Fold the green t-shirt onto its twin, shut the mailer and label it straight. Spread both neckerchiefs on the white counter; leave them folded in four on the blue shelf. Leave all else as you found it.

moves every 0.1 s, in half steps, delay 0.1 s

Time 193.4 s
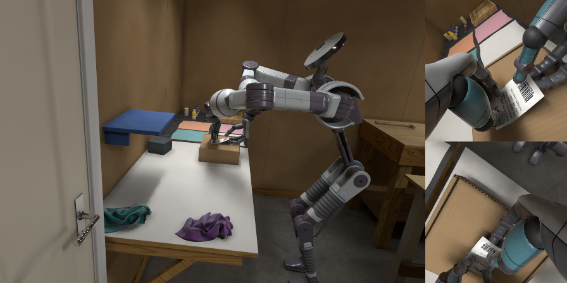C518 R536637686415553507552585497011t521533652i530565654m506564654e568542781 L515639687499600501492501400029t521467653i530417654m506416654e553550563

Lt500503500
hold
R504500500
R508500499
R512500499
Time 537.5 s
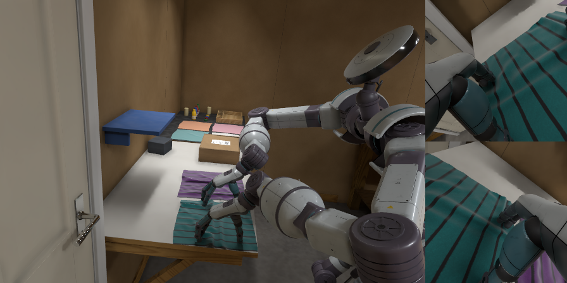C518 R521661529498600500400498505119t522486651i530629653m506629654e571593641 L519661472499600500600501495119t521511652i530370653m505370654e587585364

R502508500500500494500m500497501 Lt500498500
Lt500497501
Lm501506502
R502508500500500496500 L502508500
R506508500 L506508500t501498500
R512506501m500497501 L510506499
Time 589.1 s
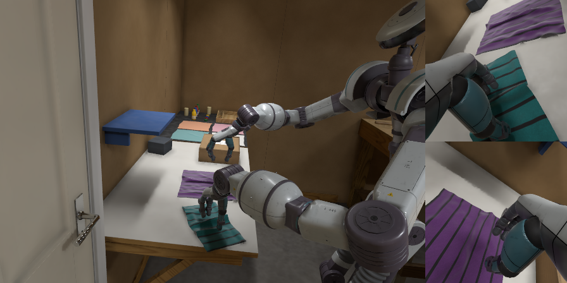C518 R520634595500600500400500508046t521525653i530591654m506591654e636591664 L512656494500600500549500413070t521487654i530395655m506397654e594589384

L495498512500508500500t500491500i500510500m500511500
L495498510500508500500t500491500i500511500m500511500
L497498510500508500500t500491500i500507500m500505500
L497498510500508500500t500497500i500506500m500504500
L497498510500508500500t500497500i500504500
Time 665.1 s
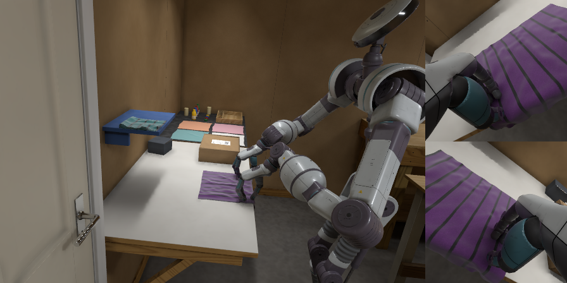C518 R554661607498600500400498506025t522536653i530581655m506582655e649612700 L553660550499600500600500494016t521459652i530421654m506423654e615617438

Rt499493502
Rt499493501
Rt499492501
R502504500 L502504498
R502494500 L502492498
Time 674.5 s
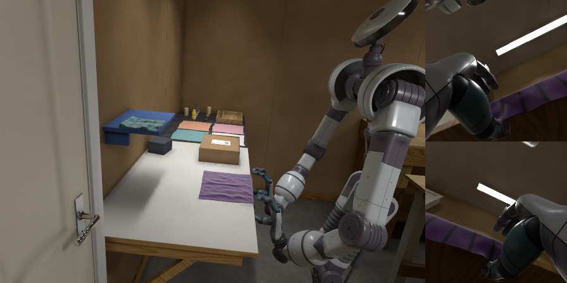C518 R564669610408461494539408502070t521512654i530603655m506603655e664639668 L560670546410461519462592508070t521487653i530397654m506397654e637642464

R510490497 L510488499
R512492499 L512490499
R514492499 L516492499
R514492499 L516490499
R516492499 L516492499
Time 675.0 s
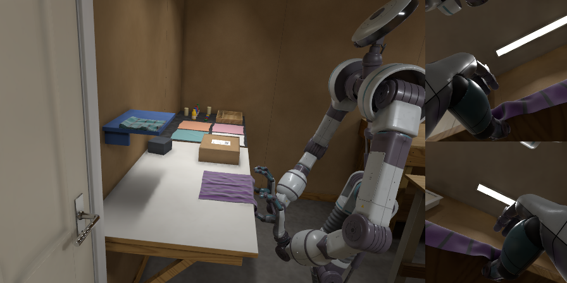C518 R567666610408461493539408502070t521512654i530603655m506603655e666638671 L563667546410461519462592508070t521487653i530397654m506397654e639641461

R516492499 L516492499
R516492499 L516490499
R514492499 L514490499
R512490499 L512490499
R510490499 L510492499
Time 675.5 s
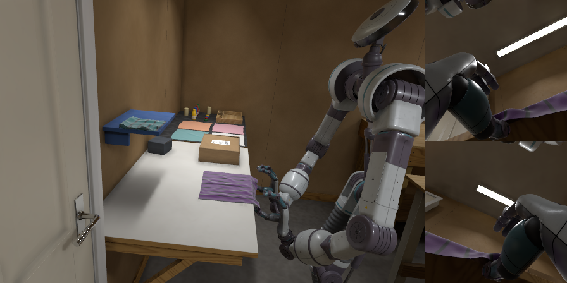C518 R571664609408461493539408502070t521512654i530603655m506603655e669637673 L567665545410461519462592508070t521487653i530397654m506397654e641640458

R508494499 L508494497
R504496500 L506494500
hold
hold
R500500500
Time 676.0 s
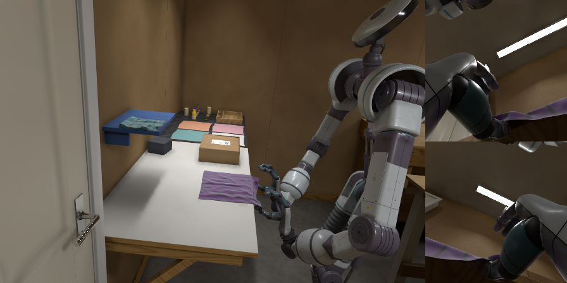C518 R573663609408461493539408502070t521512654i530603655m506603655e670636675 L569663545410461519462592508070t521487653i530397654m506397654e642639456

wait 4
Rt500503500m500499500 Lt500496500i500502500m500501500
Rt500507500i500496500m500495500 Lt500493500i500505500m500505500
Rm500494500 L500502500t500493500i500506500
R500502500i500496500m500494500 Li500505500m500505500
Rt500498500i500495500m500494500 Lt500497500i500505500m500505500
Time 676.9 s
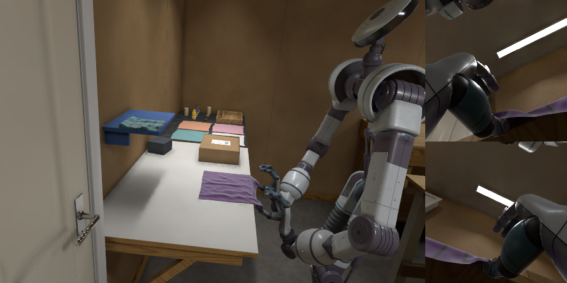C518 R573663609408461493539408502060t521518654i530599655m506598655e670636675 L569664545410461519462592508059t522481653i530402654m506401654e642639456

R500500500i500495500m500494500 Lt500497500i500504500m500505500
Ri500494500m500494500 Lt500497500i500504500m500505500
Ri500494500m500494500 Lt500496500i500504500m500505500
Ri500493500m500494500 Li500504500m500505500
Ri500493500m500494500 Lt500496500i500504500m500505500
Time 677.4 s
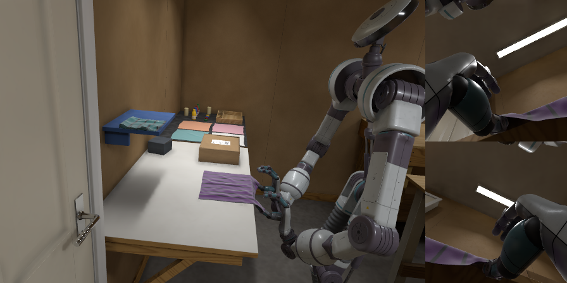C518 R573663609408461493539408502054t521516654i530591655m506588655e670636674 L569664545410461519462592508047t522476653i530409654m506409654e642639456

Ri500493500m500494500 Lt500496500i500504500m500505500
Ri500493500m500494500 Lt500496500i500504500m500505500
Ri500493500m500494500 Lt500496500i500504500m500505500
Ri500493500m500494500 Lt500496500i500504500m500505500
Ri500493499m500494499 Lt500496500i500504500m500505500
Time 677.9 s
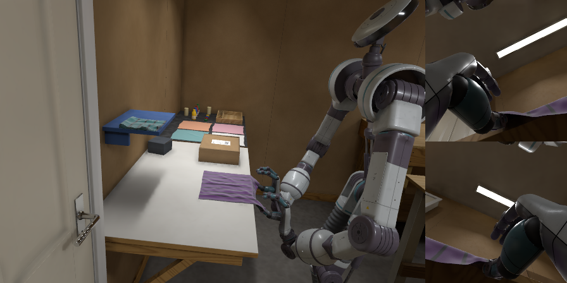C518 R573663609408461493539408502043t521516654i530579655m506579655e670636674 L569664545410461519462592508034t522471653i530415654m506417654e642639456

Ri500493499m500494499 Lt499496500i500504500m500505500
Ri500494500m500494500 Lt499496500i500504500m500505500
Ri500495500m500495500 Lt500495500i500504500m500505500
Ri500495500m500495500 Lt500495500i500504500m500505500
Ri500494500m500495500 Lt500495500i500504500m500505500
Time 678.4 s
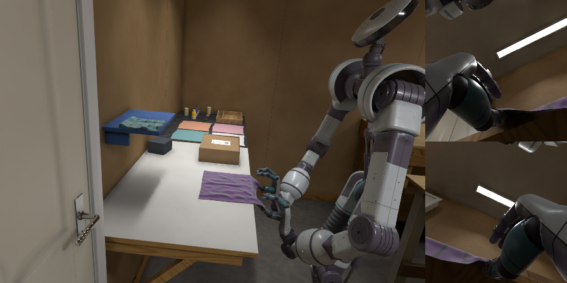C518 R573663609408461493539408502034t521516654i530570655m506570654e670636674 L569664545410461519462592508021t521464653i530421654m506425655e642639456

Ri500495500m500495500 Lt500495500i500504500m500505500
Ri500494500m500495500 Lt500495500i500504500m500505500
Ri500495499m500495500 Lt500495500i500504500m500505500
Rt500515499i500496498m500498499 Lt500495500i500504500m500505500
Rt500510500i500499500m500499500 Lt500495500i500504500m500505500
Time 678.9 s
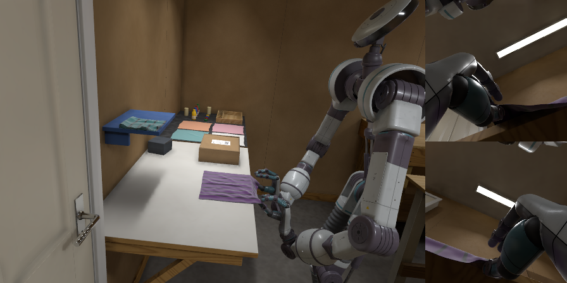C518 R573663609408461493539408502025t521516654i530561654m506562655e670636674 L569664545410461519462592508006t522457653i530427654m506433655e642639456

Rt500510499i500500501m500499500 Lt500495500i500504500m500505500
Rt500507500 Lt500495500i500505500m500505500
Rt500510500i500499500 Lt500495500i500505500
Rt500509500 Lt500495500i500505500
Rt500509500 Lt500493499i500506499
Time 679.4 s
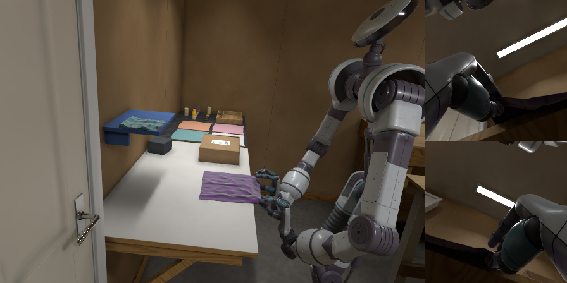C518 R573663609408461493539408502007t521533653i530561654m506561654e670636674 L569664545410461519462592508000t522451654i530433655m506439655e642639456

Rt500508500 Lt500494498i500504499m500502499
Rt500507500 Lt501482494i499511496m500506497
Rt500507500 Lt503472489i498518492m501509495
Rt500507500 Lt504467486i498521490m501510494
Rt500507500
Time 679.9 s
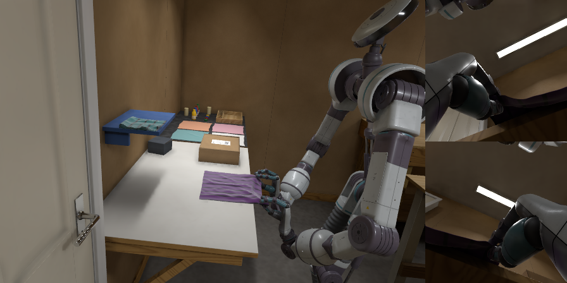C518 R573663609408461493539408502000t521543654i530562655m506561655e670636674 L569664545410461519462592508000t520449654i529434655m506439655e642639456

Rt500508499
Rt501513496i499491497m501496498 Li493513494
Rt503524491i499484493m501492496 Lt504471487
Rt504533486i498477490m501489494
L498500500i495516492
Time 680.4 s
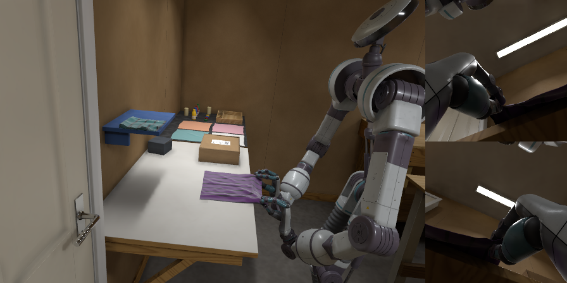C518 R573663609408461493539408502000t521546654i530562655m506561655e670636674 L569664545410461519462592508000t519447653i533438654m504438655e642639456

R498502500
R498506500t505531487i497482492 L500504500i499519491
L498504500
R500504498 L498506500
R498506498 L498506500
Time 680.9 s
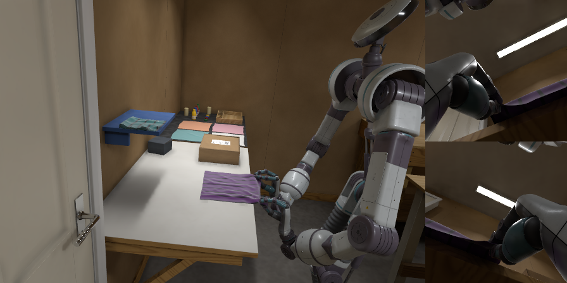C518 R572663609408461493539408502000t520547654i530559654m505561654e670636674 L569664545410461519462592508000t517447653i528435655m504436656e642640457

R498506500 L498506500
R498506500 L498506500
R498506500 L498506500
R498506500 L500506502
R498504500 L498504502
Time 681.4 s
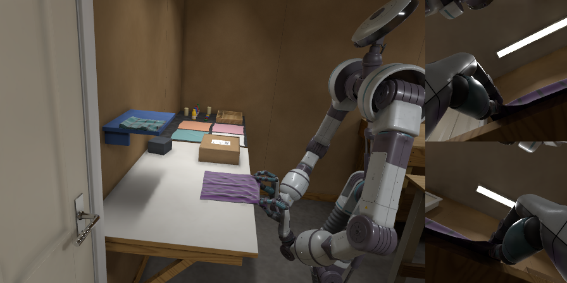C518 R572665609408461493539408502000t520547654i530559654m505561654e669637673 L568666545410461519462592508000t518447653i528435655m504436656e641640458

R498506500 L498504502
R498506500 L498506500
R498506500 L500506500
R498506500 L498506500
R498506498498502500500 L498506500
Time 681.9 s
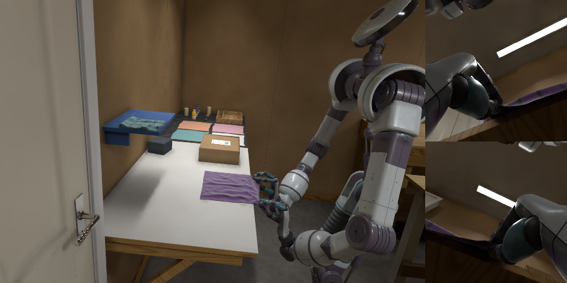C518 R571667609408461493539408502000t520547654i530559654m505561654e669638672 L568667546410461519462592508000t518447653i528435655m504436656e641641459

R500506498 L498506500
R500506498 L500504500
R498504500 L498504500
R498504500 L498504500
R498504500 L498504500
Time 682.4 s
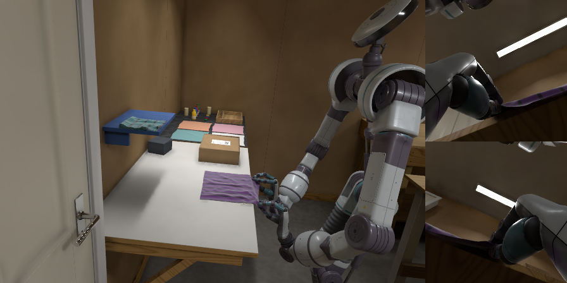C518 R571668609408461494539408503000t520547654i530559654m505561654e668639670 L567669546410461519462592508000t518447653i528435655m504436656e641641460

R498504500 L500504500
L500504500
R500502500
hold
hold
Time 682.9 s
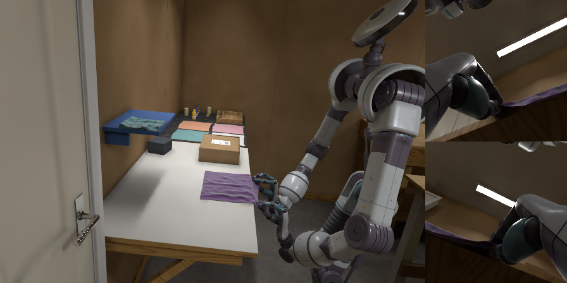C518 R571669609408461494539408503000t520547654i530559654m505561654e668639669 L567669546410461519462592508000t518447653i528435655m504436656e641641461

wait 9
R500498500500500496500 L498498500500500498500
R500494500502500494500 L498494500500500494500
R500492500501500492500 L498490500497500492500
R500490500501500492500 L500488502497500492500
R498488500501500490500 L498486500497500490500
